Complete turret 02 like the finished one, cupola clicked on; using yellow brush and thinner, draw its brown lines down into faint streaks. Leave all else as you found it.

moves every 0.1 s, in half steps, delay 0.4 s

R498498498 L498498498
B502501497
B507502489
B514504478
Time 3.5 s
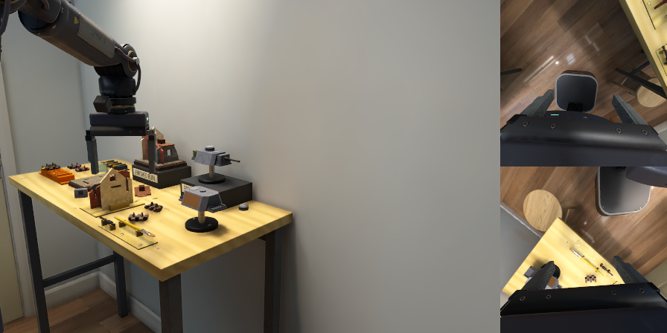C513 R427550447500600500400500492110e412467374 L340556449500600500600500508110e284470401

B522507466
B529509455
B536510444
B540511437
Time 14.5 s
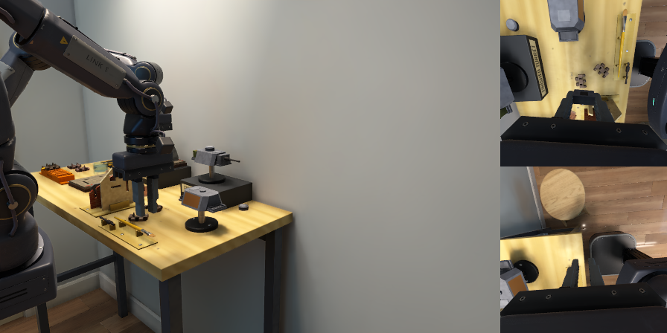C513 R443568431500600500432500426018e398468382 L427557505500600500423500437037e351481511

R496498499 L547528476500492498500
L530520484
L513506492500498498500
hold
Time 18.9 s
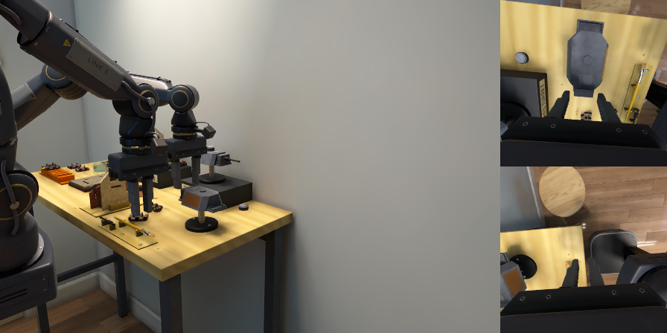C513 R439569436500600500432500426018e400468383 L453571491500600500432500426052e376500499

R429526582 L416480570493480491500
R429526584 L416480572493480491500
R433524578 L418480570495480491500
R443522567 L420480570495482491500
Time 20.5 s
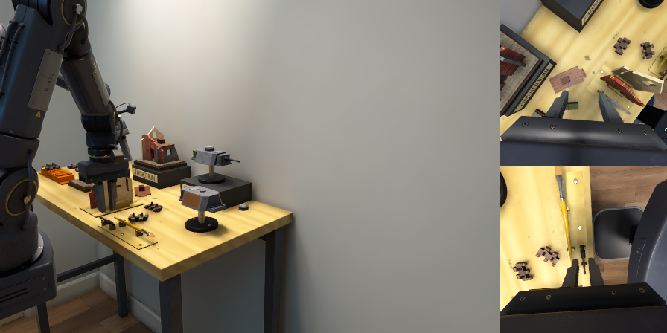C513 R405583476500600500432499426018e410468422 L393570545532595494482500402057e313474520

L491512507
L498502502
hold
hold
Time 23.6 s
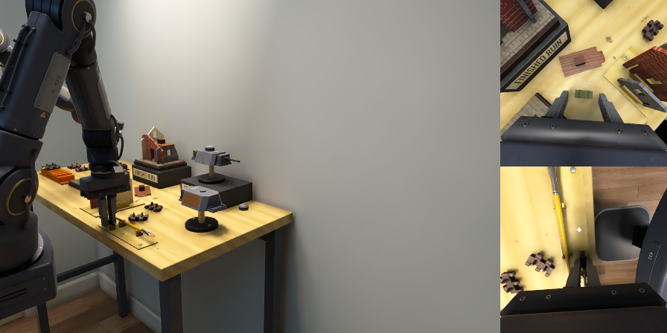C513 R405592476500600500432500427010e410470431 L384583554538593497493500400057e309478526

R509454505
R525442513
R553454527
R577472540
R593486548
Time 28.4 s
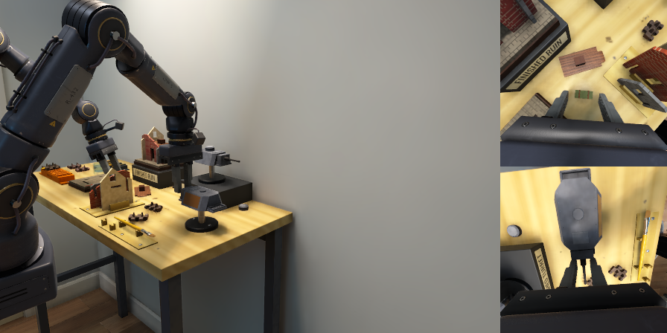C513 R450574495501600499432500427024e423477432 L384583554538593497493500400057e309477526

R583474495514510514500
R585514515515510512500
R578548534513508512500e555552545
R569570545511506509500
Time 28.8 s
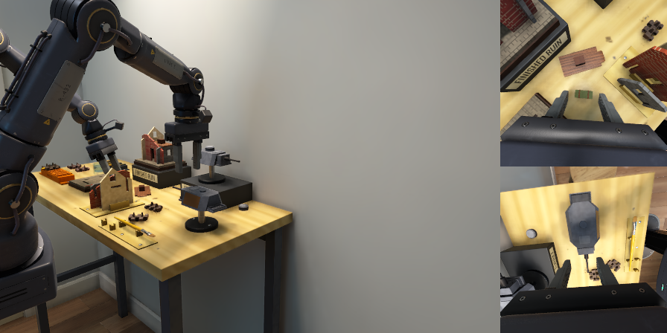C513 R456558492498600502430500429048e423474425 L384583554538593497493500400057e309477526

R562576548511506507500
R558576550511506507500
R558576550511508507500
R553570545509508505500
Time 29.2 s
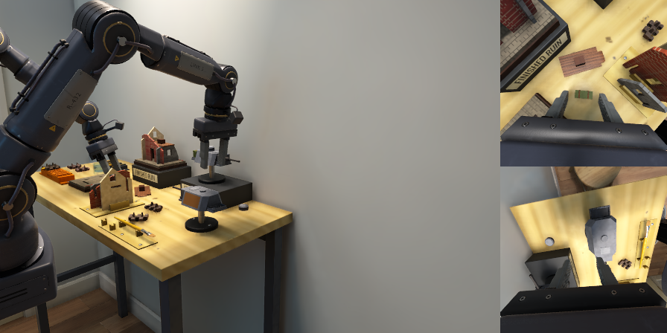C513 R473559495489599512426500433048e432481429 L384583554538593497494500400057e309477526

R546562538507506505500
R532546530508504503500
R522530519506502503500
R509510509
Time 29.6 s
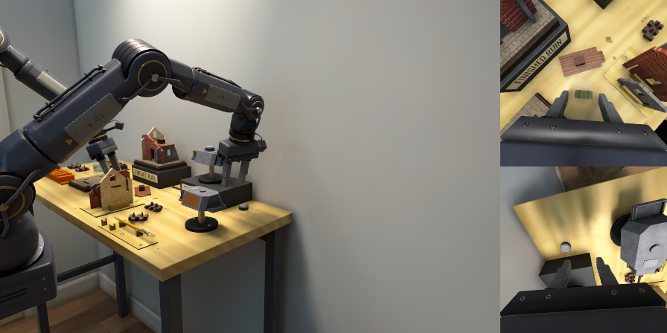C513 R484573504484597519423499436048e443497439 L384583554538593497493500400057e309477526

hold
hold
hold
hold
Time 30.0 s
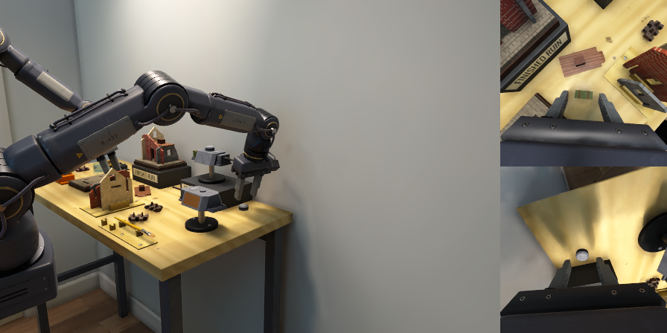C513 R493585512481595524421500439048e449510445 L384583554538593497493500400057e309477526

hold
R498496498
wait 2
R498498500
hold
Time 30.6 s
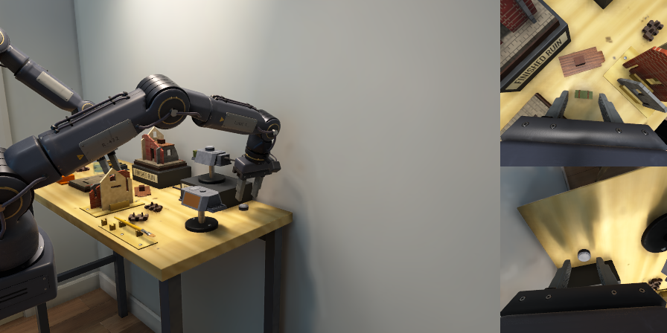C513 R494585512481595525421500439048e449511445 L384583554538593497493500400057e309477526

R498500500
R496508499
R494518501
R492528503
R491532507
R491532507
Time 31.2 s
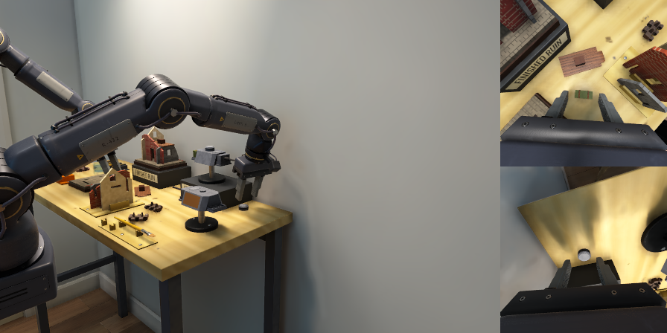C513 R494585512481595525421500439048e449511445 L384583554538593497493500400057e309477526

R491528507
R496514501
hold
R500498498500500498500
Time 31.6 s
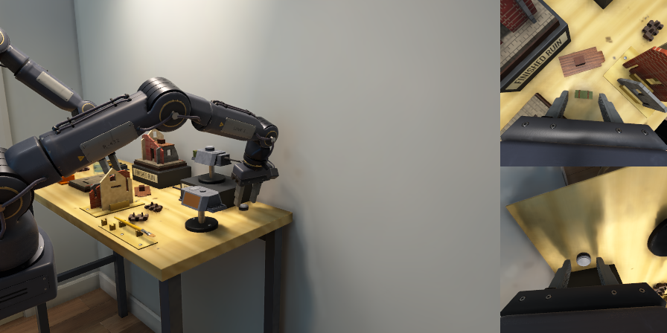C513 R492591514480595525421500439048e450513446 L384583554538593497493500400057e309477526

R498498500500500498460
R498498500500500500460
R498498498500500500460
hold
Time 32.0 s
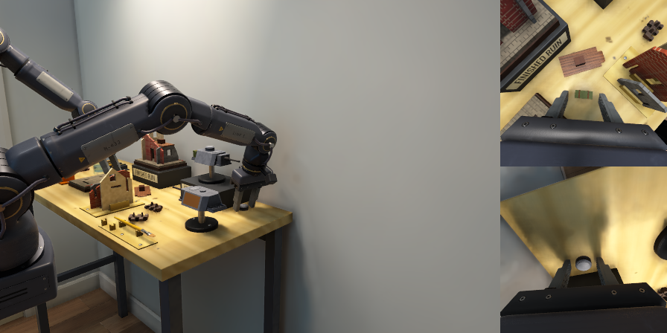C513 R492594514481595525421500439048e450515447 L384583554538593497493500400057e309477526

R498498498500500500468
hold
hold
hold
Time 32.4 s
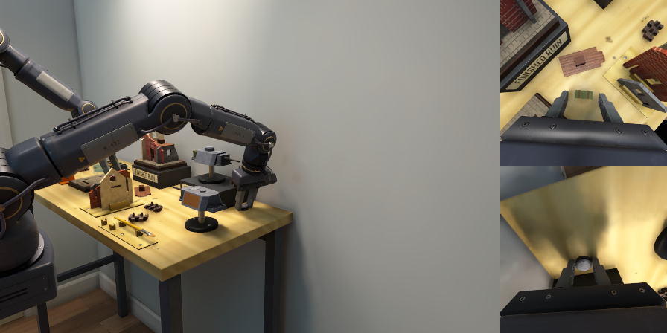C513 R492594514481595525421500439029e450514447 L384583554538593497493500400057e309477526

R498486500
R497470496
R486446484
R474428468
R467414457
R462408453
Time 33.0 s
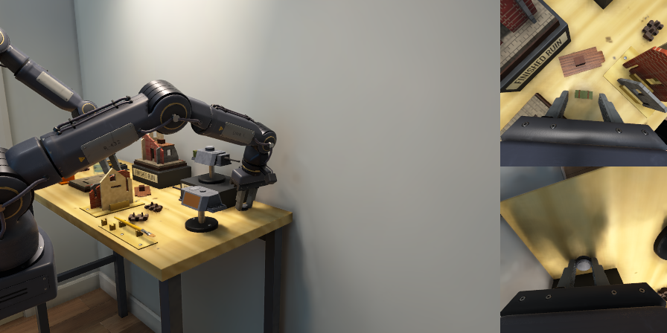C513 R492594514481595524421500439028e450514447 L384583554538593497493500400057e309477526

R457410446
R451418439
R443438426
R436458419
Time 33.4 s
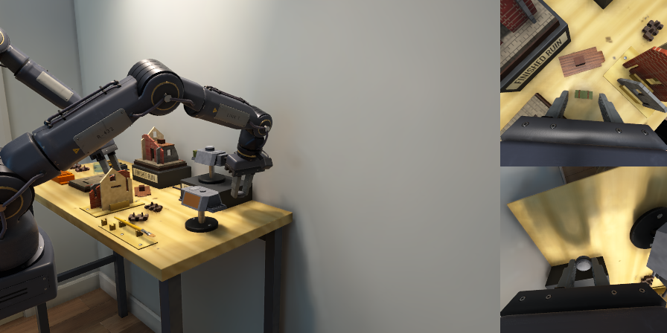C513 R488581509481595525421500439028e446502440 L384583554538593497493500400057e309477526

R438484419
R443502426
R457510446
R472510464
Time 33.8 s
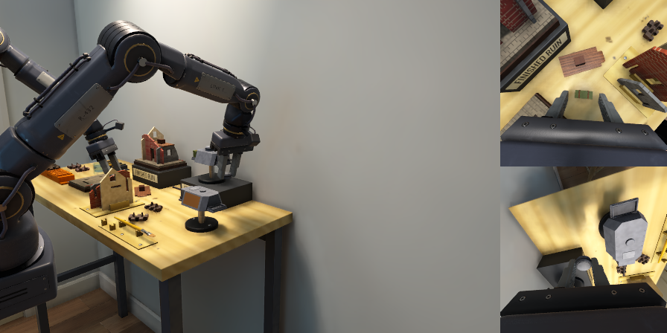C513 R478564497481595525421500439028e438486427 L384583554538593497493500400057e309477526

R488504484
R495502493
R498498500500502500500
hold
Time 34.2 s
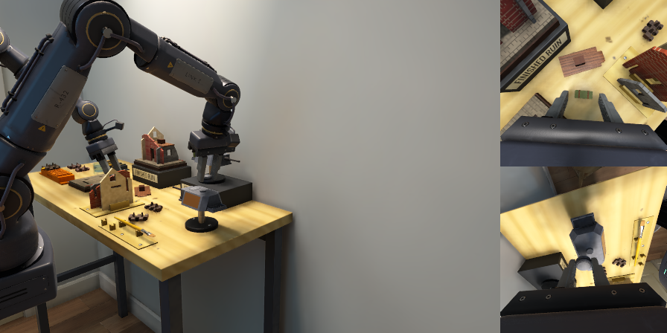C513 R467564483481595525421500439028e430477414 L384583553538593497493500400057e309477526

hold
R500506498
R500514498
R498520498
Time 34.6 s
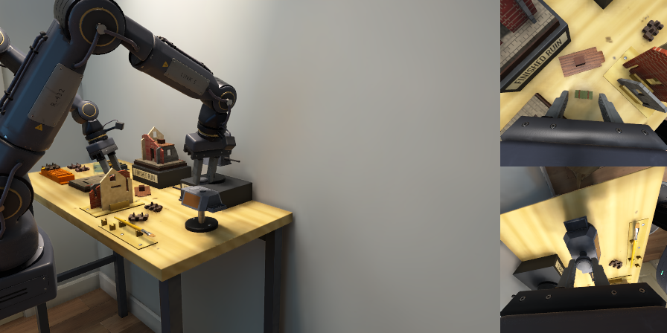C513 R466564481481595524421500439028e429476413 L384583554538593497493500400057e309477526

R498522498
R498518498
R498514500
R498506500
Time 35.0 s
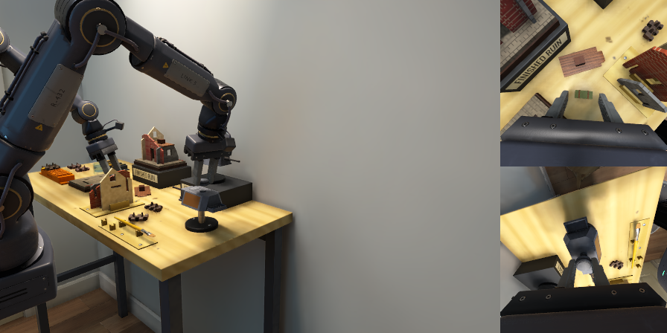C513 R466566481481595525420500439028e430477413 L384583554538593497493500400057e309477526

hold
hold
R498502498500500500510
R498502498500500500509
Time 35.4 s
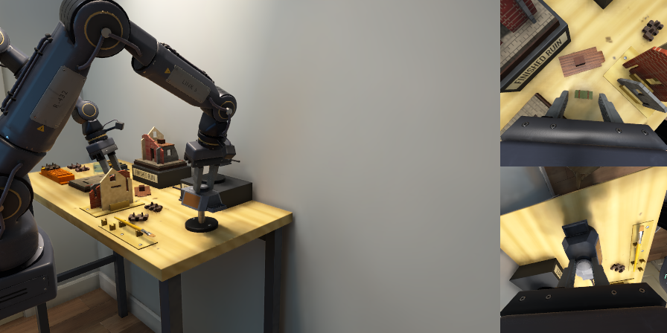C513 R466570480481595525420500439028e431478414 L384583554538593497493500400057e309477526

hold
hold
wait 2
R500498500498500498500
R500496500495500495500
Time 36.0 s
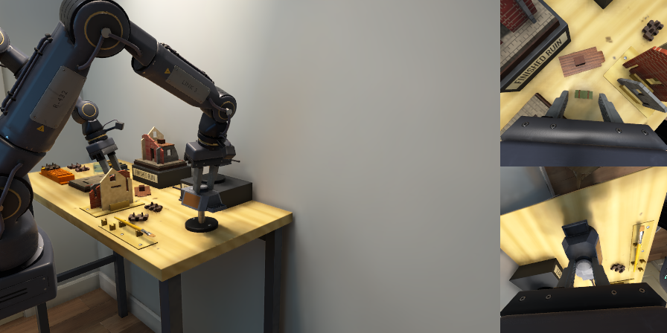C513 R466570480481595525421500439037e431478414 L384583554538593497493500400057e309477526

R498494500489500491500
R496490499480500485500
R498486498474500481500
R498484500474500481500e477490535
R500486498478500483500
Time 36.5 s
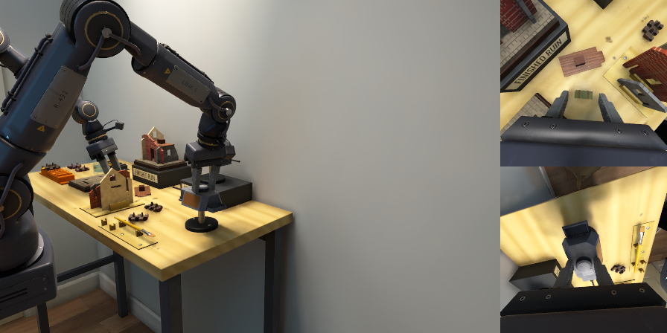C513 R466570480482596523420500439037e431478415 L384583554538593497493500400057e309477526

R498490498483500488500
R500494498489500493500
hold
hold
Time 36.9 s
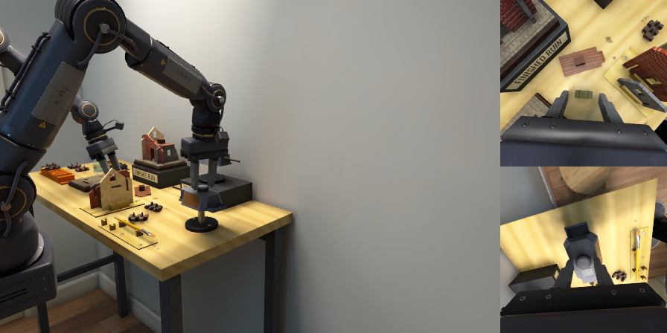C513 R466568481494599508420500439037e427475419 L384583554538593497493500400057e309477526

hold
R498500498502500498470
hold
R498498498500500500500
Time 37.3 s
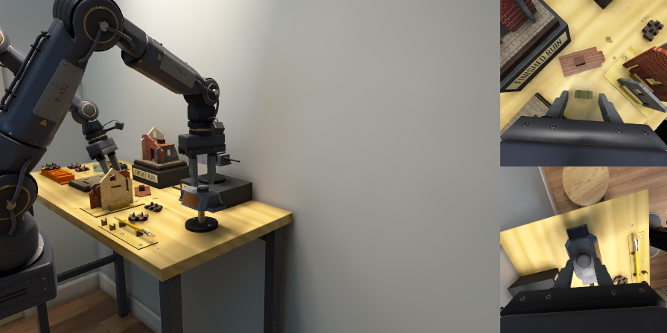C513 R466566481500600500420500439037e425475423 L384583554538593497493500400057e309477526

hold
hold
hold
hold
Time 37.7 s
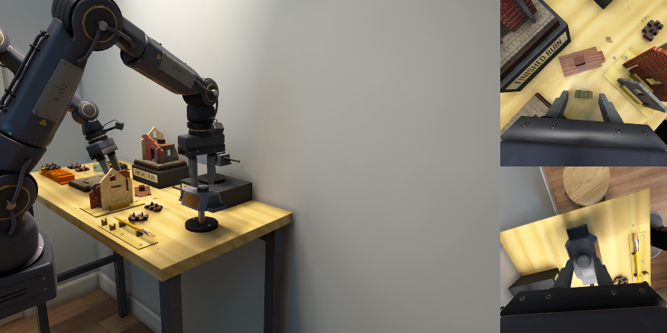C513 R466567480501600500420501440036e425475422 L384583554538593497493500400057e309477526

hold
R498504498
R498510498
R498516498
R500520498
R500528498
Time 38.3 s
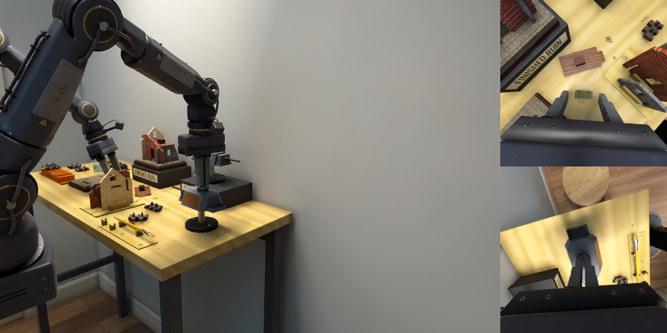C513 R466566480500600500420500439005e425475422 L384583554538593497493500400057e309477526

R500534498
R500536500
hold
hold
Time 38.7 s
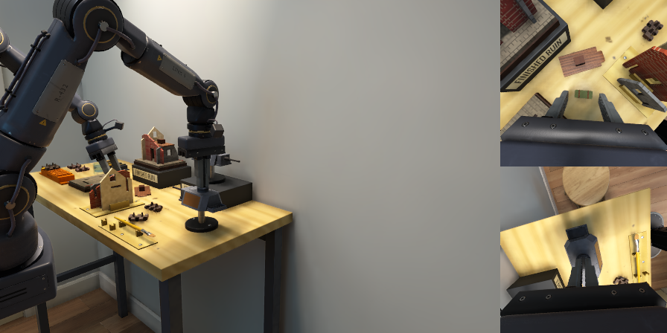C513 R466568480500600500420500439005e425475423 L384583553538593497493500400057e309477526

R500528498
R500518498
R500500498
R500482500
R500472500
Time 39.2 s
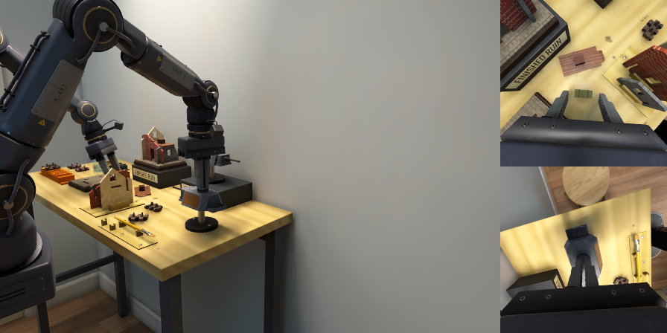C513 R466568480500600500420500440005e425475423 L383583553538593497493500400057e310478526

R498470498
R496484498
R498494500
hold
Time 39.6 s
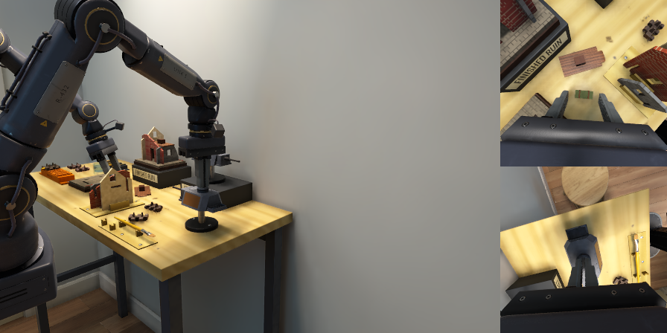C513 R466567481500600499420499440005e425475423 L384583554537593497493500400057e309478526

hold
hold
hold
hold
